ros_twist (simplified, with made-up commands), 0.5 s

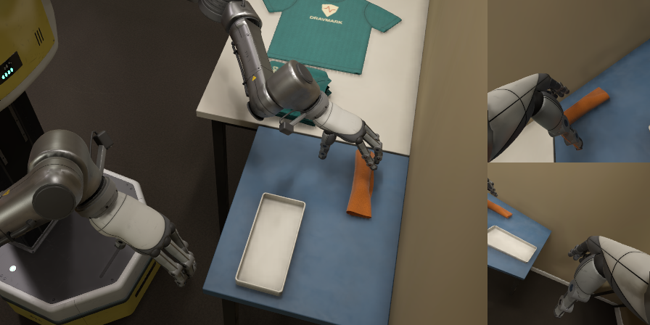R 610 -287 1067, 0 0 -100, 100 0 0, 104, tips 9 -10 133, 25 112 135, 7 113 135, -11 113 131. L 817 166 880, 17 2 -98, -98 -13 -17, 101, tips 10 3 135, 25 -113 135, 6 -116 135, -12 -119 131. Camera 914 -611 1876, -24 54 -80, 91 41 0

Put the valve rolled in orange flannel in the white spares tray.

right_twist: {linear: {x: 0.000, y: 0.000, z: 0.000}, angular: {x: 0.00, y: 0.00, z: 0.00}}
right_gripper: {position: 0.104}
right_thumb: {thumb_x: 0.000, thumb_y: 0.000, thumb_z: 0.000}
right_index: {index_x: 0.000, index_y: 0.000, index_z: 0.000}
right_middle: {middle_x: 0.000, middle_y: 0.000, middle_z: 0.000}
right_ring: {ring_x: 0.000, ring_y: 0.000, ring_z: 0.000}
left_twist: {linear: {x: 0.013, y: 0.001, z: -0.002}, angular: {x: 0.00, y: 0.00, z: 0.02}}
left_gripper: {position: 0.090}
left_thumb: {thumb_x: 0.001, thumb_y: -0.021, thumb_z: 0.003}
left_index: {index_x: -0.001, index_y: 0.018, index_z: 0.003}
left_middle: {middle_x: 0.000, middle_y: 0.018, middle_z: 0.000}
left_ring: {ring_x: -0.001, ring_y: 0.026, ring_z: 0.000}
